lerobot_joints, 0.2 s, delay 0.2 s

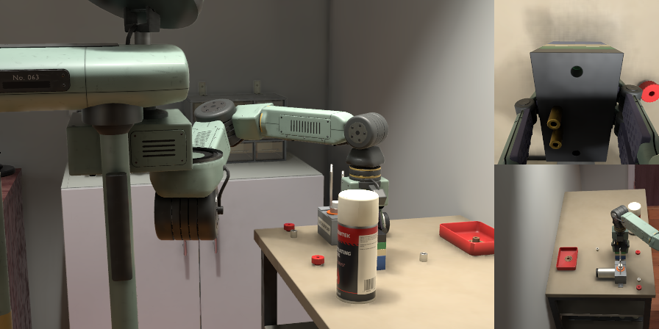R joints -77 107 78 125 70 90 40, 597 74 33, 0 0 -100, -100 -1 0, 56. Torso joints 597. Base. Camera 93 -1206 486, 20 96 -20, 98 -20 -1
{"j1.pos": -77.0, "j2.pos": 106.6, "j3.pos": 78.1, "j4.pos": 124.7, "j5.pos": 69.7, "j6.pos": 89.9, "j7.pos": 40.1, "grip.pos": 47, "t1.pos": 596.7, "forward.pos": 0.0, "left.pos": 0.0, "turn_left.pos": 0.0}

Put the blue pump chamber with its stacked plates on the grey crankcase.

{"j1.pos": -77.2, "j2.pos": 108.6, "j3.pos": 74.1, "j4.pos": 122.5, "j5.pos": 65.9, "j6.pos": 92.6, "j7.pos": 40.9, "grip.pos": 39, "t1.pos": 596.8, "forward.pos": 0.0, "left.pos": 0.0, "turn_left.pos": 0.0}
